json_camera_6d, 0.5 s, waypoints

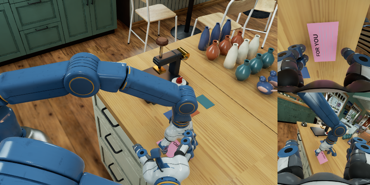R 65 136 648, 3 -58 82, 95 -23 -19, 115, tips 0 -72 116, 15 70 117, -15 70 117. L 135 183 915, -3 73 68, -84 35 -41, 79, tips 0 51 116, 15 -50 118, -15 -50 118. Camera 804, 2 -73 -68
{"right": {"position": [0.065, 0.136, 0.648], "rotation": [-0.302, -0.784, -0.543, 0.953, -0.233, -0.194], "gripper": 0.115, "thumb": [0.000, -0.072, 0.116], "index": [0.015, 0.070, 0.117], "middle": [-0.015, 0.070, 0.117]}, "left": {"position": [0.135, 0.183, 0.915], "rotation": [0.539, 0.581, -0.610, -0.842, 0.350, -0.410], "gripper": 0.079, "thumb": [0.000, 0.051, 0.116], "index": [0.015, -0.050, 0.118], "middle": [-0.015, -0.050, 0.118]}}

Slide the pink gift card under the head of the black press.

{"right": {"position": [0.065, 0.136, 0.648], "rotation": [-0.302, -0.784, -0.543, 0.953, -0.233, -0.194], "gripper": 0.115, "thumb": [0.000, -0.072, 0.116], "index": [0.015, 0.070, 0.117], "middle": [-0.015, 0.070, 0.117]}, "left": {"position": [0.137, 0.203, 0.933], "rotation": [0.539, 0.581, -0.611, -0.842, 0.350, -0.410], "gripper": 0.079, "thumb": [0.000, 0.051, 0.116], "index": [0.015, -0.050, 0.117], "middle": [-0.015, -0.050, 0.117]}}
